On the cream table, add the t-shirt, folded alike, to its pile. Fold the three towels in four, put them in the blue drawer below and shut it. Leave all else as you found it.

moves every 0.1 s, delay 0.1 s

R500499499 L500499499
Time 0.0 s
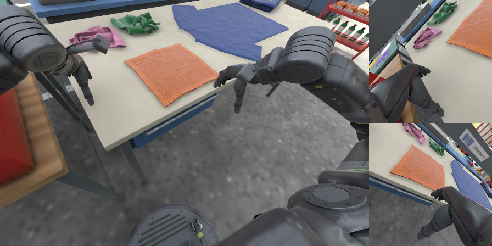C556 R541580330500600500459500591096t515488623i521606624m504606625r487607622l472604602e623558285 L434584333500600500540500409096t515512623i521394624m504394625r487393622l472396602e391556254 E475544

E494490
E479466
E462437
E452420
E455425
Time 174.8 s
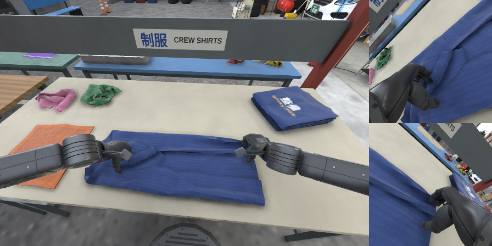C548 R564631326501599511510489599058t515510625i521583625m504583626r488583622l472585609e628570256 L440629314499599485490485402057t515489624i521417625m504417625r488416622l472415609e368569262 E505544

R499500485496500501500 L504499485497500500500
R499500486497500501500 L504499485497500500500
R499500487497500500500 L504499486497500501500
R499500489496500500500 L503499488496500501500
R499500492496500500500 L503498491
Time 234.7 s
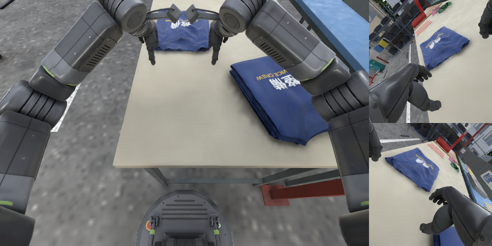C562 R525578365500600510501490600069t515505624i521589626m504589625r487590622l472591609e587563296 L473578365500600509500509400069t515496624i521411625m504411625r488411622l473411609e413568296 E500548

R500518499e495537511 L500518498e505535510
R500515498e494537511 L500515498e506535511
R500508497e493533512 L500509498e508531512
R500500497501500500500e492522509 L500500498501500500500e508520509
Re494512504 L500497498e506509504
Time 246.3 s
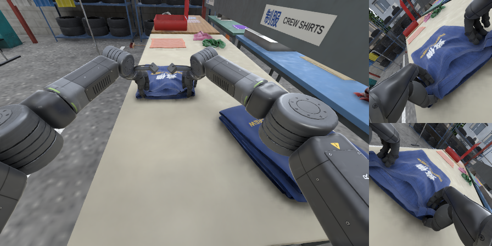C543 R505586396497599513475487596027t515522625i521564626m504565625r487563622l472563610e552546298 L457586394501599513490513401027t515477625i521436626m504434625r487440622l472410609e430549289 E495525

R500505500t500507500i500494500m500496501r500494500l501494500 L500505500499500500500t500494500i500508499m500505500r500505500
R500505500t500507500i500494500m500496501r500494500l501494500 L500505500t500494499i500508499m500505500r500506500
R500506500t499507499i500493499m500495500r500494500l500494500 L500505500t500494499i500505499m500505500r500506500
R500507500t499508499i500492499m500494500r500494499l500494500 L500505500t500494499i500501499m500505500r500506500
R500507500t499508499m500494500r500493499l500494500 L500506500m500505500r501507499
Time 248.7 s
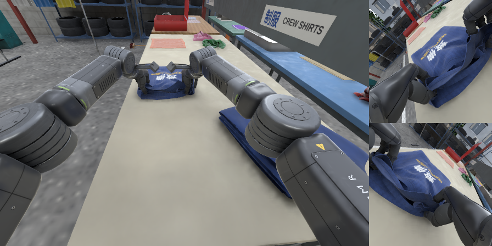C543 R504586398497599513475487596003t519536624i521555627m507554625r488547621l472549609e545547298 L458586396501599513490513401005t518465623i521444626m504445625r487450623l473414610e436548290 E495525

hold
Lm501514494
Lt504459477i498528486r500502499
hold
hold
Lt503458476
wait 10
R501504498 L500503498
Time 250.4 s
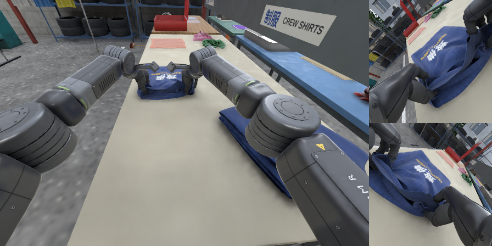C543 R504586398497599513475487596003t519536624i521555627m507554625r488547621l472549609e545547298 L458586396501599513490513401005t518465624i521444626m507446625r487451622l473414610e436548290 E495525

R501499497500500500500 L500498497500500500500
R501492497501500500500 L501491496
R502484496502500500500t503543475 L500484495501500500500
R501479494502500501500 L500479495502500499500i497528486m497513493
R502477494503500501500i497470485 L500477494503500499500
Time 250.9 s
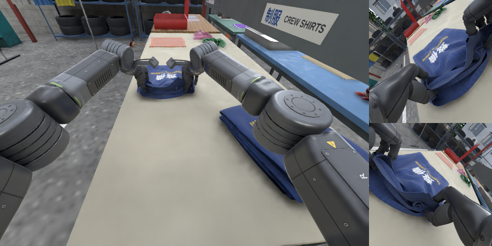C544 R505580396497599515475485596003t519537624i521555627m507554625r488546620l472549609e551543297 L458580394501599515490515402004t518464624i521444626m506446625r487451622l473414610e432546288 E495525

R501478494m498487494 L501478494503500500500m499514493
R501479495502500501500i497469485 L500480495502500500500t504458476i497530485
R500480496502500501500e501490498 L500480496502500500500
R501482496502500501500t503542475i497468484m502487493 L500480496502500500500
R501483496502500500500i497467484 L501484496502500500500
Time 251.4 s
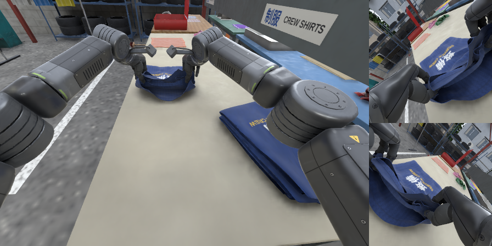C544 R505569395495598519476480595002t519538624i521556627m504553625r488545620l472549609e555538296 L458569393501598519490519402004t519464624i522444627m509446626r487452622l473414610e428541287 E495525

R501488497 L501488497
L500494498
R500498498t502543475
hold
hold
hold
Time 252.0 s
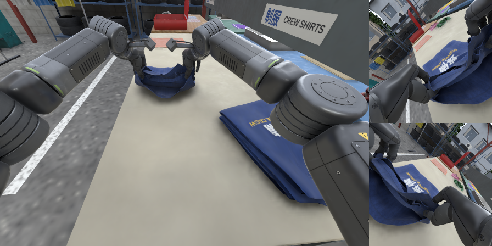C543 R505566395495598520475480595002t520538624i521556627m508553625r488544620l472549609e555536296 L458566393501598520490520403004t519464624i522444627m509446626r487452622l473414610e428540287 E495525

hold
hold
R501501498 L500501497
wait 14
L500499498
hold
hold
hold
hold
hold
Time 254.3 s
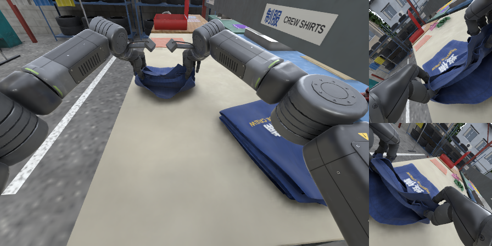C543 R505567395495598520475480595002t520538624i521556627m508553625r488544620l472549609e555537296 L458567393501598520490520403004t519464624i522444627m509446626r487452622l473414610e427541287 E495525

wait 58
R501493494501501501500 L500493495501500499500e497496499
R502487491502501501500 L501487491502500499500
R503480486503500501500 L500480486503500500500
R503477483504499501500 L501477482504500500500
R504476481504500501500 L501476480504500500500
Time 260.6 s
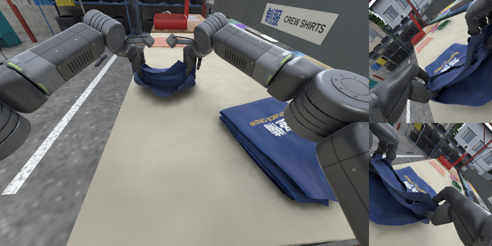C544 R506560391494597524476475594002t520538624i521556627m508553625r488544620l472549609e563533295 L458560388502597524490524403004t519464624i522444627m509446626r487452622l473414610e420537284 E495525

R504477480503500501500e519487494 L502477480504500499500
R503478480503500501500 L502478480503500499500
R503479479503500501500 L501480479503500500500
R502483478503500501500 L501482478503500500500
R502483478503500501500 L502482477503500500500
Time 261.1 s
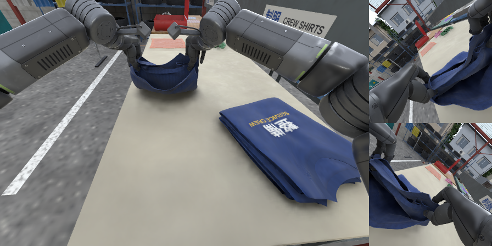C543 R507550381492595530477469592002t520538624i521556627m508553626r488544620l472549609e574527292 L458550379502595530491531405004t519464624i522444627m509446626r487452622l473414610e409534280 E495525

R502484477503500501500 L502483476503500499500
R502484475503500501500 L502484475503500499500
R503484474504500501500 L502485474504500500500e485495490
R503486474503500501500e515491491 L502486474503500500500e486493489
R503487473503500500500 L503488473503501500500i497530485
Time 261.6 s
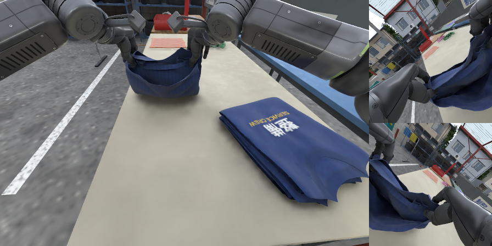C543 R508542369491593536477463590002t520538624i521556627m508554626r488544620l472549609e584523287 L459542366503593536491536407004t519463624i522444627m509446626r487452622l473414610e401531274 E495525

R502487472503500500500 L503487472503501500500
R502489471503500501500 L502489471503500500500
R503490472503500501500 L502490472503500499500
R502492476 L503492476502500499500
R502495482501500500500 L502494482501500500500
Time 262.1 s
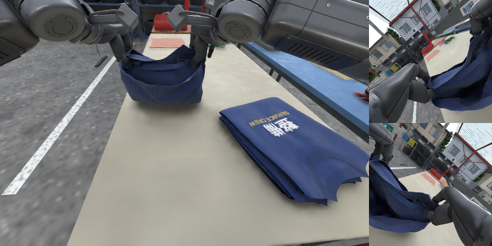C543 R509537356490591540478458588002t520538624i521556627m508554626r488544620l472549609e591521283 L461538353504591541491542410004t520463624i522443627m509446626r487452622l473414610e394530269 E495525

R501497490 L501497490501500500500
hold
hold
hold
hold
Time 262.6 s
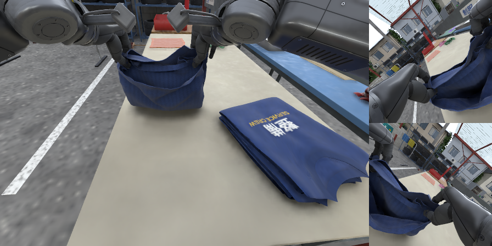C543 R509537354490591541478458588002t520538624i521556627m508554626r488544620l472549609e592520282 L461537351504591542491542410004t520463624i522443627m509446626r487452622l473414610e393530268 E495525

L500498499
hold
R500498499 L500497500
hold
hold
R500498499501500500500
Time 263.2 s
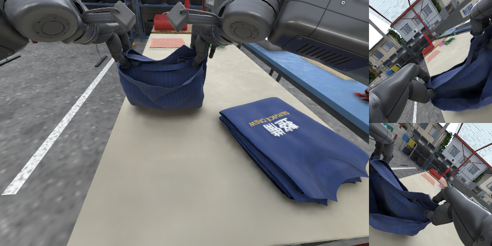C543 R509537354490591540478458588002t520538624i521556627m508554626r488544620l472549609e592520282 L461537351504591542491542410004t520463624i522443627m509446626r487452622l473414610e393530268 E495525

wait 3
L500498499
hold
R501497499 L500497498
R501492498e499502502 L501492497e503500502
R500484496501500500500e497503503 L501484497501500500500e505500503
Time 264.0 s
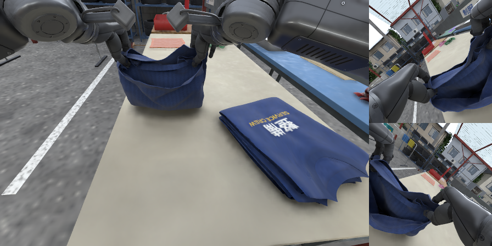C543 R509536354490591541477458588002t520538624i521556627m508554626r488544620l472549609e592521282 L461536351504591542491542410004t520463624i522443627m509446626r487452622l473414610e393530268 E495525

R500477496e495502503 L501476496e507497502
R501474497e494498502 L500474496501500500500e508493501
R500470498e492494501 L500470498e510490501
R500477498501500500500e493494500 L500477499e509491501
R500483500e495493498 L500483500e507491499
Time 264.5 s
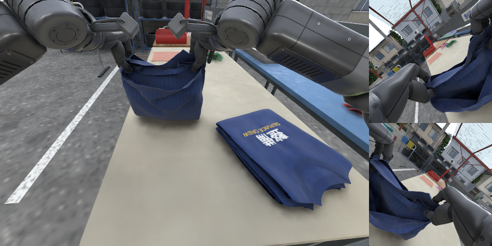C540 R508536360490590542477457587002t520538624i521556627m508554626r488544620l472549609e588531291 L460536358504590543491543410004t520463624i522443627m509446626r487452622l473414610e397538276 E495525

R500483500e495490497 L501483500e507488497
R500478499e494487496 L501477499e508485497
R500476498e493487496 L500475498e508484497
R500477499e493487497 L500478499e508485497
R500481500e494488497 L500481500e507486497
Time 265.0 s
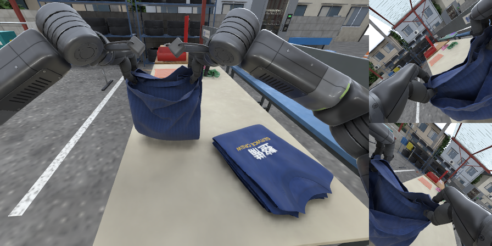C535 R507541369490590543477456587002t521538624i521556627m508554626r488544620l472549609e585539298 L459540367504590543491543410004t520463624i522443627m509446626r487452622l473414610e399545283 E495525

R500482500e494488497 L500482500e507487497
R501480500e493488497 L500479500e508486497
R501478499500500500500e493487496 L501478499e509484498
R500478499e492487497 L501478499e509485498
R500480500e491488497 L500480500e509486498
